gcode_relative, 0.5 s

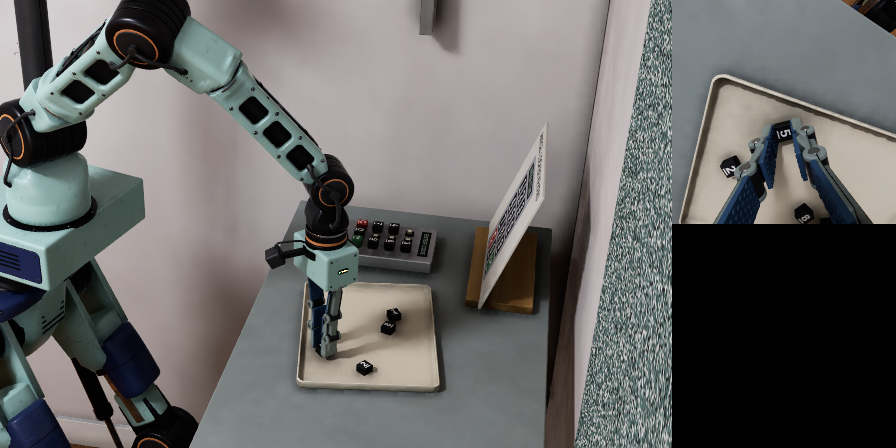R 492 71 32, 0 0 -100, -86 52 0, 18. Base. Camera 1106 -1253 1067, -36 79 -49, 90 43 3

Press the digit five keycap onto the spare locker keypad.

G91 G1 X-0.7 Y4.0 Z18.2 A0.0 B0.1 C-1.5 S0.0
